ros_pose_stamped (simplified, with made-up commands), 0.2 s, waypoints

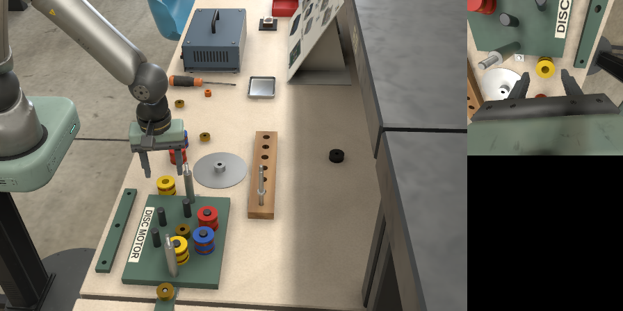R 463 -135 71, 0 0 -100, -98 -17 0, 60. Camera 726 -933 782, -10 76 -64, 99 10 -4
pose: {position: {x: 0.4630, y: -0.1355, z: 0.0715}, orientation: {x: -0.766, y: 0.643, z: -0.002, w: 0.001}}
gripper: {position: 0.0596}

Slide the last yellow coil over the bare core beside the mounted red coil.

pose: {position: {x: 0.4629, y: -0.1361, z: 0.0660}, orientation: {x: -0.766, y: 0.642, z: -0.002, w: 0.001}}
